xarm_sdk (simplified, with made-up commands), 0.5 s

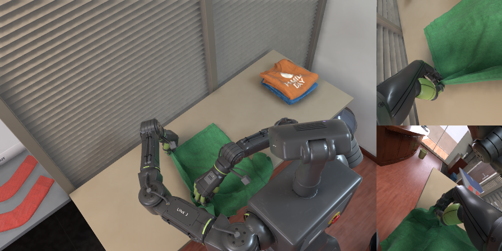R 303 138 80, -1 21 -98, 9 97 21, 0, tips 16 45 122, 21 58 125, 4 55 124, -13 52 122, -27 54 110. L 596 103 47, 1 29 -96, -15 95 29, 0, tips 17 -44 122, 22 -59 125, 4 -58 125, -13 -54 122, -28 -56 109. Base. Camera -174 439 1290, 52 -31 -79, -63 -77 -12
right.set_servo_cartesian([303.4, 138.3, 79.6, 168.0, -1.4, 175.2])
right.set_gripper_position(0)
right.move_thumb(16.1, 45.5, 121.5)
right.move_index(21.3, 58.2, 125.4)
right.move_middle(3.9, 55.3, 124.2)
right.move_ring(-12.5, 52.0, 122.0)
right.move_little(-27.1, 54.0, 109.5)
left.set_servo_cartesian([596.3, 102.6, 47.1, 163.3, 2.9, -171.8])
left.set_gripper_position(0)
left.move_thumb(16.8, -44.1, 121.9)
left.move_index(21.6, -59.2, 125.3)
left.move_middle(3.9, -58.3, 124.8)
left.move_ring(-12.8, -54.0, 121.8)
left.move_little(-27.8, -55.8, 109.4)
base.move(0.0, 0.0, 0.0)

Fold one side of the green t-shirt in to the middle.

right.set_servo_cartesian([300.8, 91.4, 84.2, 162.7, -2.0, 175.3])
right.move_thumb(18.6, 65.4, 111.4)
right.move_index(20.0, 42.2, 119.1)
right.move_middle(4.4, 49.4, 121.2)
right.move_ring(-12.5, 51.9, 122.0)
right.move_little(-27.2, 54.6, 109.5)
left.set_servo_cartesian([595.0, 79.2, 49.2, 155.7, 3.3, -172.8])
left.move_thumb(18.8, -66.0, 111.0)
left.move_index(20.3, -43.3, 119.1)
left.move_middle(4.4, -51.8, 122.2)
left.move_ring(-12.8, -53.0, 121.8)
left.move_little(-27.8, -55.7, 109.4)
base.move(-0.2, -0.1, 0.0)
